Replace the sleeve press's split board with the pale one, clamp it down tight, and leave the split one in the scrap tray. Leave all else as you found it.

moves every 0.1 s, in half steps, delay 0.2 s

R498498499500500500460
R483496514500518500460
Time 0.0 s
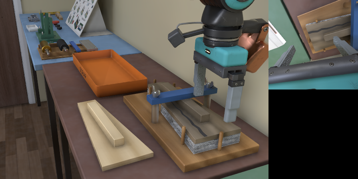C523 R540567390500600500470500595110

R458494538500546500460
R435492561500572500476
R424490571500584500500
R421492572500588500500
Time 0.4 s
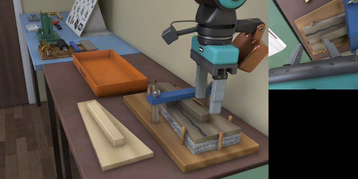C523 R535566395500600500492500600056

R421492572500588500500
R423492573500588500500
R424492571500586500500
R439492556500568500500
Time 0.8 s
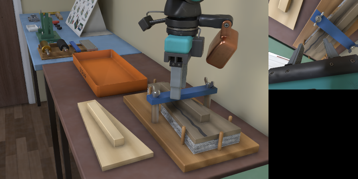C523 R521565408500600500544500590056

R464494532502540501500
R487496509
hold
hold
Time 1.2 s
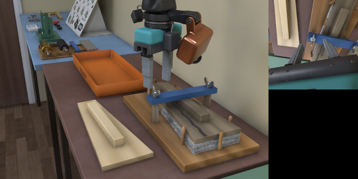C523 R513565415500600500569500573056

hold
hold
hold
R499496497
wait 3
R496512500
R493528501499500497500
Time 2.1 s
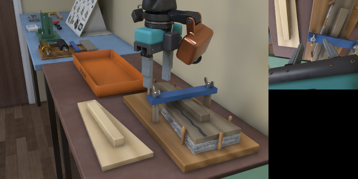C523 R514565415500600500569500573056

R493540501
R496538500
R498526499
hold
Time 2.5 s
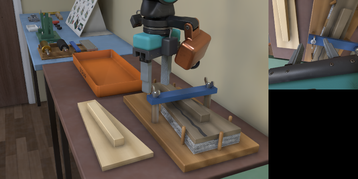C523 R513570415501600500569500573056

hold
hold
R496496498500500500460
R498496499500500500460
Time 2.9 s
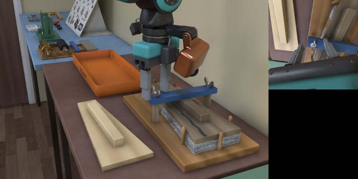C523 R513572416501600500569500573056

R499498497500500500460
R499498497500500500469
hold
hold
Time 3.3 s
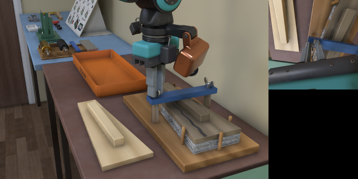C523 R513572416501600500569500573014

R497498497
R487498490
R478498481
R466498474
R466498474499494502500
R474498479499462502500
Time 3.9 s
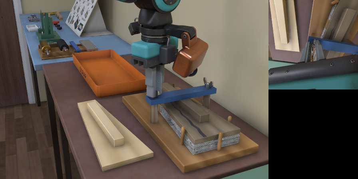C523 R511572414501600500569499573014

R487498490499426502500
R495498496499396502500
R499498497500386500500
R499498497500384500500
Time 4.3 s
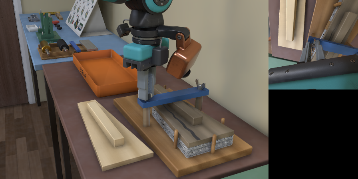C523 R507572411501600500547500588014

R498498499502386501500
R498498499502386501500
R498498499502386501500
R498498499502384501500
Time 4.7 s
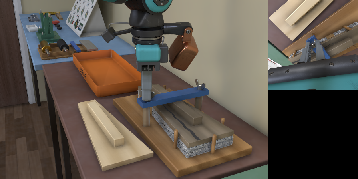C523 R507572411500600500479500598014

R498498499502386501500
R497498501502386501500
R497498501502392501500
R497498501502424501500
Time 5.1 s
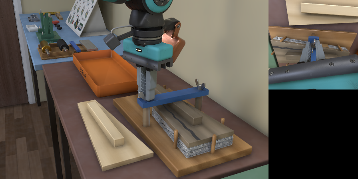C523 R507572411500600500421500562014

R497498501502460501500
hold
hold
hold
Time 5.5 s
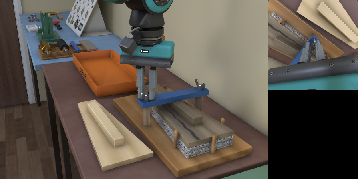C523 R507572411500600500403500523014

R497498501500502500540
R497498501500502500540
R497498501500502500534
hold
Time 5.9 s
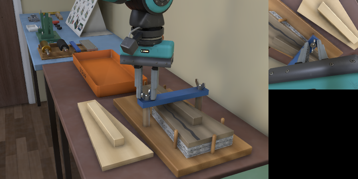C523 R507572411501600500403500523044

R500498496
R506494476502506501500
R514490456502514501500
R519490449500518500500
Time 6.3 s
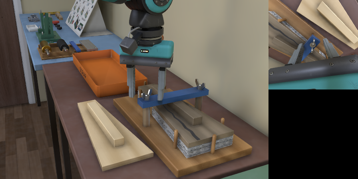C523 R507572411500600500403500524056

R518494455500520500500
R524498467500520500500
R529498474500520500500
R533498484498520499500
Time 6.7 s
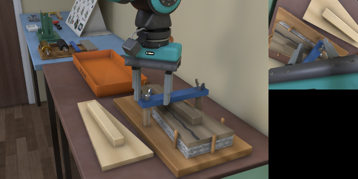C523 R511571403500600501406499535056

R533498495498520499500
R528496511500520500500
R525498522500520500500
R522498534501520498500
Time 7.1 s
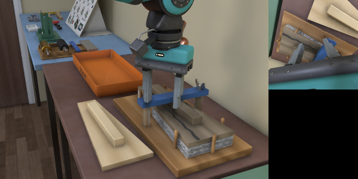C523 R517571402500600500411500547056

R519498535501518498500
R511498525501514498500
hold
R499496502
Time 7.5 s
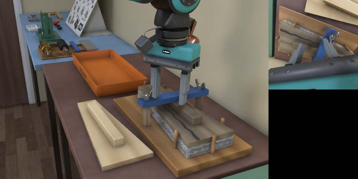C523 R520571407500600501417500556056

R498496499500500500500
hold
hold
R494496508500506500500
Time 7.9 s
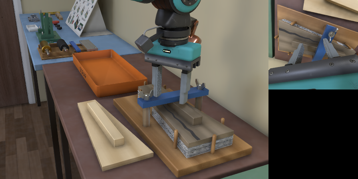C523 R521571408500600500418500557056

R485496518500514500500
R476496524500518500500
R468496523500520500500
R463496514502520501500
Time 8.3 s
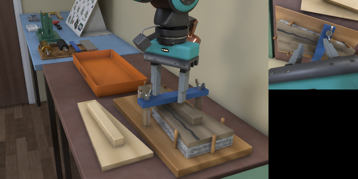C523 R519571410500600500421500562056

R459498503502520501500
R458498485502520501500
R457498474500520500500
R457496465500520500500
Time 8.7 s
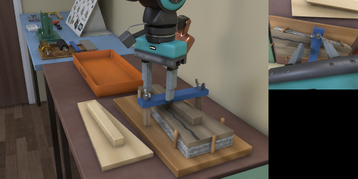C523 R512571411500600500429500571056

R461496460500520500500
R473498459500520500500
R488498459500520500500
R503498460500520500500
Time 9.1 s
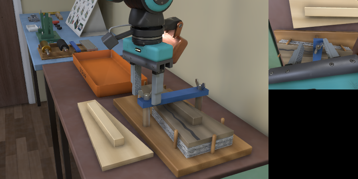C523 R506571405500600501439500579056

R513496462500520500500
R520498470500520500500
R525498478500520500500
R531498494500520500500
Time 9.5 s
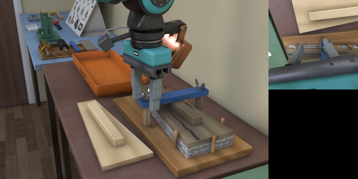C523 R507571399500600501449499586056

R536498508498520499500
R539498516498520499500
R535498520498520499500
R522498523501520498500
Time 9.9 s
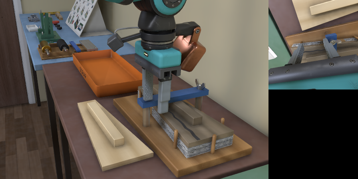C523 R513571399500600500460500592056

R506496529501520498500
R494496532501520498500
R486496535500520500500
R477496531500520500500
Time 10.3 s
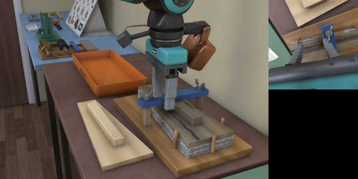C523 R516571404501600500471500596056

R468498523500520500500
R456498511500520500500
R447496500502520501500
R444496492502520501500
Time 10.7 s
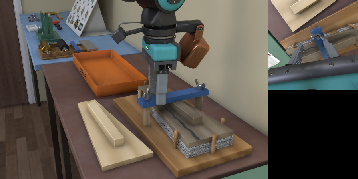C523 R511571408501600500483501599056

R447496487500520500500
R457498478500518500500
R471498472500518500500
R483498464500520500500
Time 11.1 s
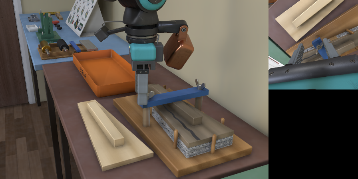C523 R502570407501600500495500600056

R490498460500520500500
R494498471
R497496483
hold
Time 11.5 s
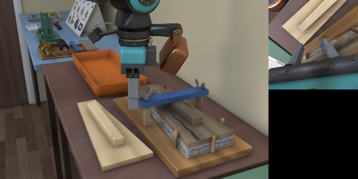C523 R500570401501600500507500600056

hold
hold
R506498492500508500500
R514498484500514500500
R528498482500520500500
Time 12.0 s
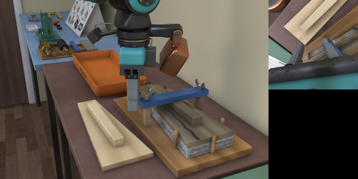C523 R500570400501600500507500600056

R537498486500520500500
R541498492500520500500
R538498498500520500500
R532498508501520498500
